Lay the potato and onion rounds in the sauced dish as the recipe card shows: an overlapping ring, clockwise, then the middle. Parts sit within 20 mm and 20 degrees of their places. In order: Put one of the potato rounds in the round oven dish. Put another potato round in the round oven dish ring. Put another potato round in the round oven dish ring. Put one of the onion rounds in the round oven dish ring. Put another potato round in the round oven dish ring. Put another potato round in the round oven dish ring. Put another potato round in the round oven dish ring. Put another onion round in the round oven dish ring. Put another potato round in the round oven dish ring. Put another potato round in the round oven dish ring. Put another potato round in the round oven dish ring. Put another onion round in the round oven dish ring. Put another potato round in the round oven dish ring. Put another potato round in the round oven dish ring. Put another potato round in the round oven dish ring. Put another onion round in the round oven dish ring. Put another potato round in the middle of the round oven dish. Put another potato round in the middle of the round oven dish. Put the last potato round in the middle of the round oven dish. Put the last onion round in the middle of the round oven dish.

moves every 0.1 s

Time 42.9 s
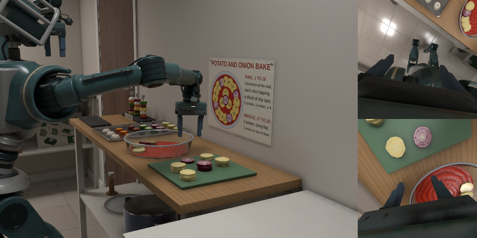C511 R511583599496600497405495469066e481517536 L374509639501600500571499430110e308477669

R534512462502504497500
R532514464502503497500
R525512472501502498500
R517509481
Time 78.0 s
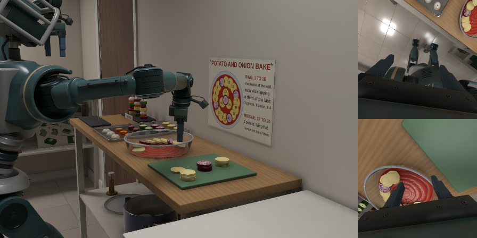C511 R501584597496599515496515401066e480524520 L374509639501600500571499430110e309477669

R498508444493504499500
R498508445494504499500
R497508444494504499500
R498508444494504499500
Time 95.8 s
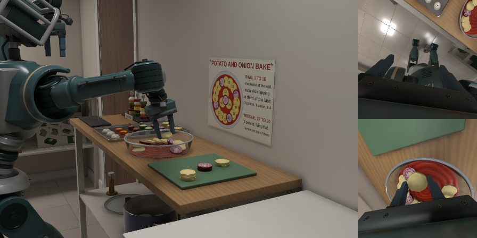C511 R488582603519597515414524455047e479520519 L374509639501600500571499430110e309478669

R501501500
R501508500
R502517501
R503527502
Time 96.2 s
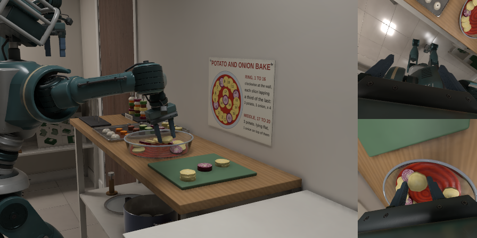C511 R488588603519597515414524455047e479522520 L374509639501600500571499430110e309478669

R503533502
R502527502
R502516501500500500510
R501507500
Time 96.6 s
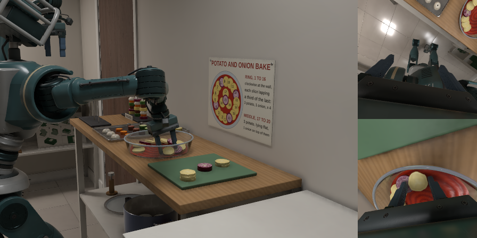C511 R489598604519597515414524455056e480525522 L374509639501600500571499430110e309478669

hold
hold
hold
hold
R499491500
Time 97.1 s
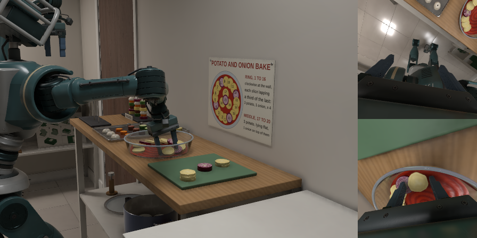C511 R489598604519597515414524455057e480525522 L374509639501600500571499430110e309478669

R499480498500500500509
R503469493500502501500
R510464487499503503500e494488485
R521470479498505504500
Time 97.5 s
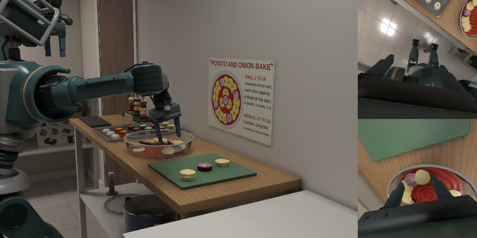C511 R491585600517597515413522457066e479522518 L374509639501600500571499430110e309478669

R531483473498507505500
R537495470497507506500
R538503470497507506500
R538508470497508505500
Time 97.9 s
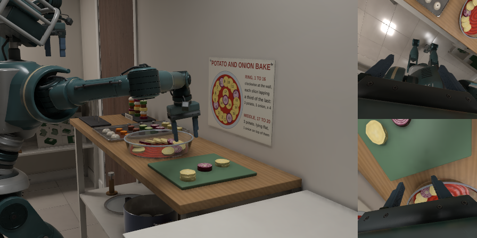C511 R506582588510599509407513466066e477524512 L374509639501600500571499430110e309478669

R538510470497508504500
R538510471496508504500
R538510471496508505500e503500508
R538510472497507504500e504499511
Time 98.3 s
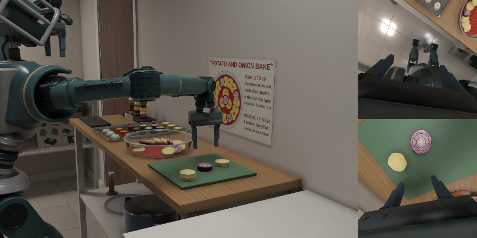C511 R526587574502600503402503479066e478525513 L374509639501600500571499430110e309478669

R536509473497506503500
R529507478498504502500
R519504486
R509502494
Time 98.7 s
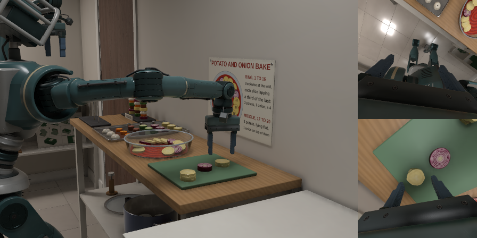C511 R536589566499600501401499483066e479526518 L374509639501600500571499430110e309478669

R503500499
hold
R500500500
R500502500
R500508500499500500500
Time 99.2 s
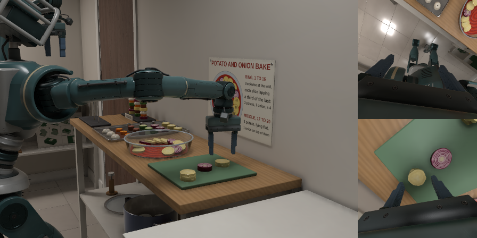C511 R537590566500600501401500483066e479526518 L374509639501600500571499430110e309478669

R501514501
R501517502
R501515502
R500508501
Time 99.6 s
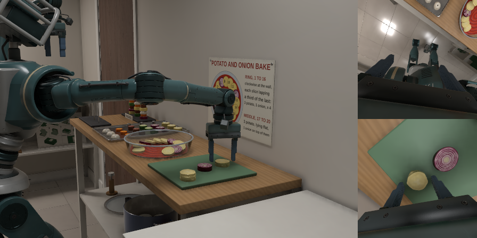C511 R538596566500600500401500483066e480529520 L374509639501600500571499430110e309478669

R500502500
hold
R500500500500500500479
hold
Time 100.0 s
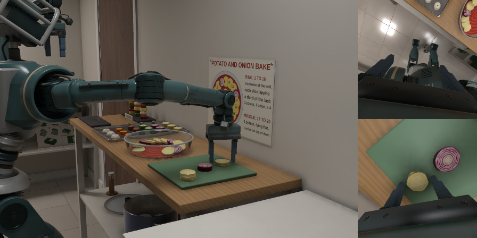C511 R538597566500600500401500483061e480529520 L374509639501600500571499430110e309478669

hold
hold
hold
hold
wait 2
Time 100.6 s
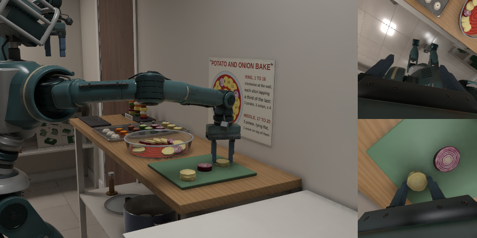C511 R538597566500600500401500483047e480529520 L374509639501600500571499430110e309478669

R498493501
R493485504
R481480511500501498500
R469479518500501497500
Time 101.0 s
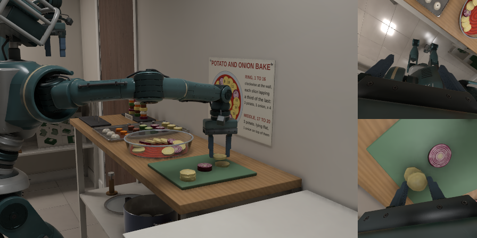C511 R533591569501600500401501483047e479527517 L374509639501600500571499430110e309478669

R463482523501501496500
R462487524502502495500e495494488
R461491525502502495500e496494492
R459493525502502495500e498497496
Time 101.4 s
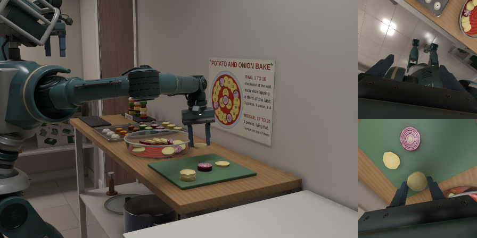C511 R516585579509600502401509486047e477524511 L374509639501600500571499430110e309478669

R459495525502502495500e499496499
R460497525502502495500
R460498525502501495500
R459498526502501495500
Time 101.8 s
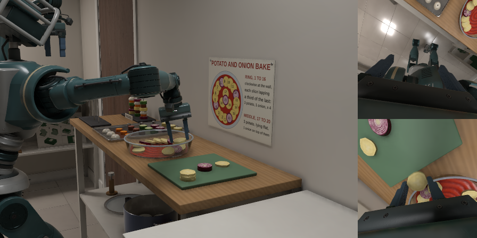C511 R498583590518598505402518489047e477522513 L374509639501600500571499430110e309478669

R459499525502502495500
R462499524502502496500e505490523
R470499518501501498500e503489521
R480499512
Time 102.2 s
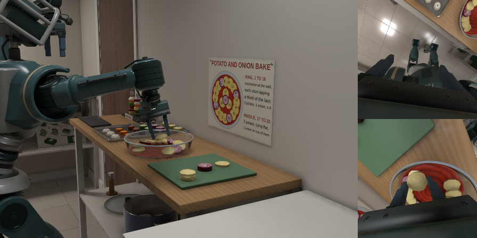C511 R482583599524597506403524491047e479518522 L374509639501600500571499430110e309478669

R490500506500500500500
hold
hold
hold
hold
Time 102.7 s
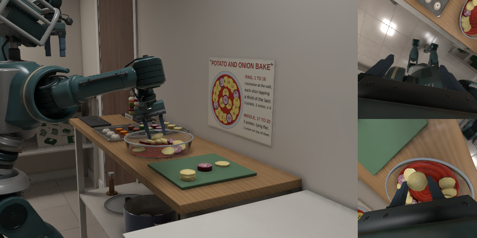C511 R479583601524597506403524491047e479518524 L374509639501600500571499430110e309478669

R501508500
R502517500
R504527501501500500500
R505532501
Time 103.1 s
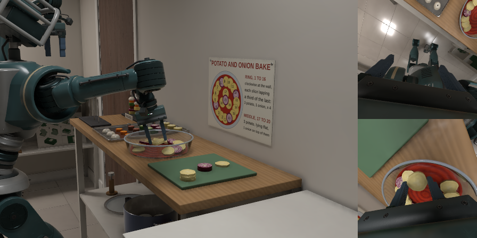C511 R480590601524597507403524491047e480520525 L374509639501600500571499430110e309478669

R503525501
R501515501500500500510
R500507500
hold
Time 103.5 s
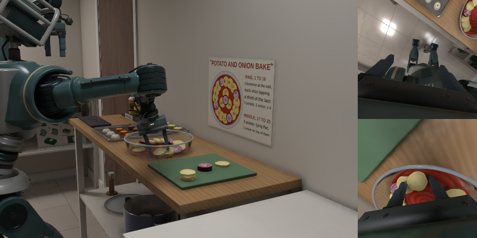C511 R481598601524597507403524492057e481523526 L374509639501600500571499430110e309478669

hold
hold
hold
R499490500
R500479498500500500509
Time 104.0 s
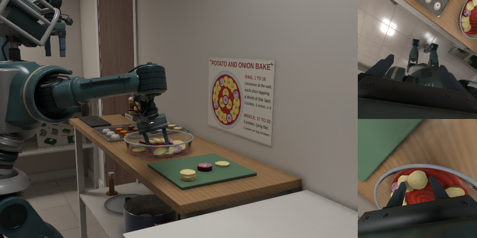C511 R481595601524597507403524492057e481523526 L374509639501600500571499430110e309478669

R508469492500501501500e495489485
R518464485500502503500
R530472479500504505500
R539484475499505506500
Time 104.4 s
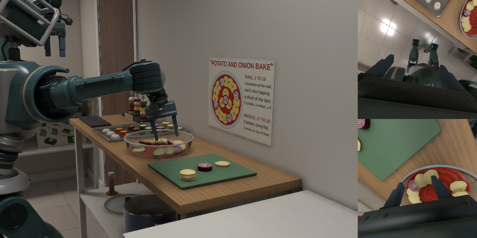C511 R491582594519598506402519496066e478520517 L374509639501600500571499430110e309478669

R543493473499505506500
R544498473499506506500
R544503473499506506500
R544506474499505505500e500501499
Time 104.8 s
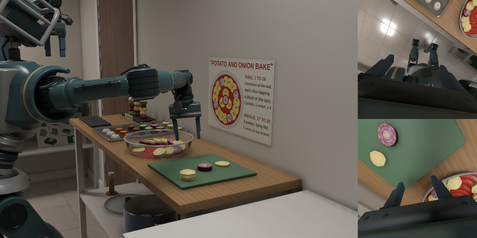C511 R511581582509599504401509504066e477524511 L374509639501600500571499430110e309478669

R543509473498506505500
R543510474498506505500
R542514474499505505500
R540516476499504504500
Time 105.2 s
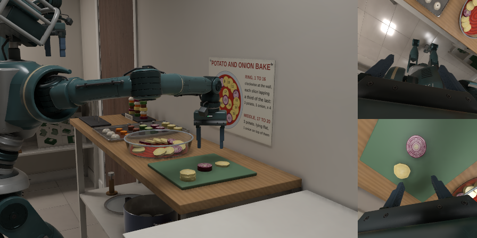C511 R530587571501600501401501512066e478525514 L374509639501600500571499430110e308478669

R532514481499503502500
R522510488
R510505494
R503502498
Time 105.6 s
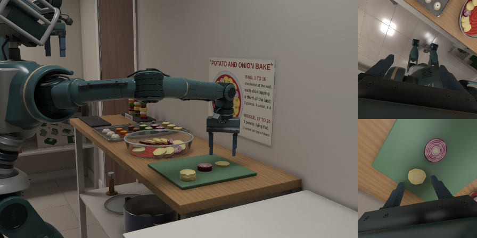C511 R537591566499600500401499514066e480527519 L374509639501600500571499430110e308478669

hold
hold
R500506501
R500513501
R500516500499500500500
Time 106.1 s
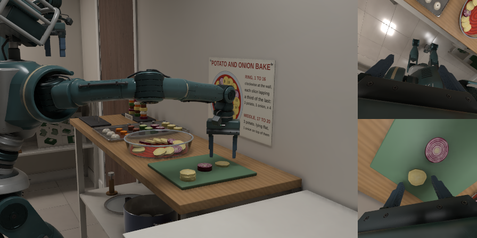C511 R538593566500600500401500514066e480528519 L374509639501600500571499430110e309478669

R501515500
R501511501
R500507501
hold
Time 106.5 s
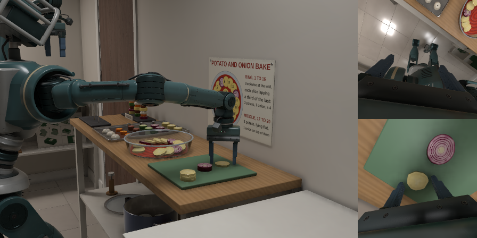C511 R538599567500600499401500514066e480530521 L374509639501600500571499430110e309477669

hold
R500500500500500500479
hold
hold
